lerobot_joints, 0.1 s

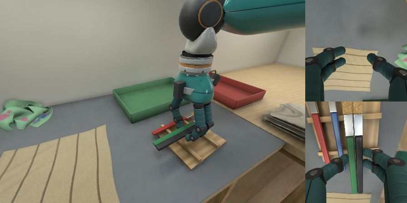R joints 62 63 -65 118 77 -85 -122, 370 -215 69, -4 -1 -100, -99 -15 4, 22, tips 0 -21 145, 12 18 147, -12 18 147. L joints 80 70 -73 101 -88 82 48, 464 277 154, 0 0 -100, 100 0 0, 39, tips 0 29 145, 12 -27 146, -12 -27 146. Torso joints 485. Base. Head -25 30. Camera 190 -38 286, 78 -37 -50, -42 -91 0
{"right_j1.pos": 61.9, "right_j2.pos": 63.1, "right_j3.pos": -65.0, "right_j4.pos": 117.6, "right_j5.pos": 76.6, "right_j6.pos": -84.6, "right_j7.pos": -121.8, "right_grip.pos": 18, "right_thumb_x.pos": 0.0, "right_thumb_y.pos": -20.9, "right_thumb_z.pos": 145.3, "right_index_x.pos": 11.5, "right_index_y.pos": 18.3, "right_index_z.pos": 147.0, "right_middle_x.pos": -11.5, "right_middle_y.pos": 18.2, "right_middle_z.pos": 146.9, "left_j1.pos": 80.1, "left_j2.pos": 70.4, "left_j3.pos": -73.5, "left_j4.pos": 101.1, "left_j5.pos": -88.0, "left_j6.pos": 81.6, "left_j7.pos": 47.7, "left_grip.pos": 31, "left_thumb_x.pos": 0.0, "left_thumb_y.pos": 29.1, "left_thumb_z.pos": 145.4, "left_index_x.pos": 11.5, "left_index_y.pos": -27.3, "left_index_z.pos": 146.3, "left_middle_x.pos": -11.5, "left_middle_y.pos": -27.3, "left_middle_z.pos": 146.3, "t1.pos": 485.2, "forward.pos": 0.0, "left.pos": 0.0, "turn_left.pos": 0.0, "pan.pos": -25.0, "tilt.pos": 30.1}

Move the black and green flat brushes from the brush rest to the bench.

{"right_j1.pos": 64.8, "right_j2.pos": 57.2, "right_j3.pos": -65.4, "right_j4.pos": 114.9, "right_j5.pos": 76.6, "right_j6.pos": -87.1, "right_j7.pos": -117.8, "right_grip.pos": 6, "right_thumb_x.pos": 0.0, "right_thumb_y.pos": -11.6, "right_thumb_z.pos": 142.5, "right_index_x.pos": 11.5, "right_index_y.pos": 10.5, "right_index_z.pos": 144.8, "right_middle_x.pos": -11.5, "right_middle_y.pos": 11.0, "right_middle_z.pos": 144.9, "left_j1.pos": 80.1, "left_j2.pos": 70.4, "left_j3.pos": -73.5, "left_j4.pos": 101.1, "left_j5.pos": -88.0, "left_j6.pos": 81.5, "left_j7.pos": 47.6, "left_grip.pos": 31, "left_thumb_x.pos": 0.0, "left_thumb_y.pos": 29.4, "left_thumb_z.pos": 145.4, "left_index_x.pos": 11.5, "left_index_y.pos": -27.7, "left_index_z.pos": 146.4, "left_middle_x.pos": -11.5, "left_middle_y.pos": -27.7, "left_middle_z.pos": 146.4, "t1.pos": 485.2, "forward.pos": 0.0, "left.pos": 0.0, "turn_left.pos": 0.0, "pan.pos": -24.9, "tilt.pos": 30.1}
